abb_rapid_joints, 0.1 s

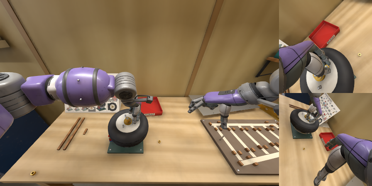R joints 48 64 -2 123 87 -86 -7, 416 -266 1070, 0 0 -100, 70 71 0, 96, tips 15 -12 123, 23 106 124, 6 106 125, -10 40 66. L joints 115 30 -94 110 69 -78 71, 468 20 994, -25 5 -97, -95 19 26, 7, tips 15 -34 125, 24 -54 125, 6 -58 126, -10 -40 66. Torso joints 455. Base. Head 0 34. Camera 164 0 1360, 83 0 -57, 0 -100 0
T_ROB_R: MoveAbsJ [48.1,64.2,-1.7,123.1,87.0,-86.4,-7.0], vmax, fine, tool0;
T_ROB_R: g_MoveTo 96.0;
T_ROB_R: Set_thumb [15.3,-12.2,122.9];
T_ROB_R: Set_index [23.5,106.0,124.1];
T_ROB_R: Set_middle [6.2,106.4,125.5];
T_ROB_R: Set_ring [-9.7,40.5,66.0];
T_ROB_L: MoveAbsJ [115.1,30.0,-94.4,110.0,69.4,-78.3,71.3], vmax, fine, tool0;
T_ROB_L: g_MoveTo 7.1;
T_ROB_L: Set_thumb [15.0,-34.0,124.8];
T_ROB_L: Set_index [23.9,-54.4,125.4];
T_ROB_L: Set_middle [6.3,-57.9,125.5];
T_ROB_L: Set_ring [-10.2,-40.1,65.8];
Set_torso [455.5];
Set_base [0.0,0.0,0.0];
Set_head [0.1,34.4];

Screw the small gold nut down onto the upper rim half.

T_ROB_R: MoveAbsJ [48.1,64.2,-1.8,123.0,87.0,-86.4,-7.0], vmax, fine, tool0;
T_ROB_R: Set_thumb [15.0,-12.0,122.8];
T_ROB_R: Set_index [23.4,106.3,124.5];
T_ROB_R: Set_middle [6.7,106.8,125.3];
T_ROB_R: Set_ring [-9.7,40.5,65.9];
T_ROB_L: MoveAbsJ [114.5,32.2,-94.2,108.5,74.7,-70.0,44.8], vmax, fine, tool0;
T_ROB_L: g_MoveTo 0.0;
T_ROB_L: Set_thumb [17.0,-51.0,118.8];
T_ROB_L: Set_index [22.9,-50.4,123.4];
T_ROB_L: Set_middle [5.3,-49.9,122.5];
T_ROB_L: Set_ring [-10.2,-40.1,62.8];
Set_base [-0.2,-0.1,0.0];
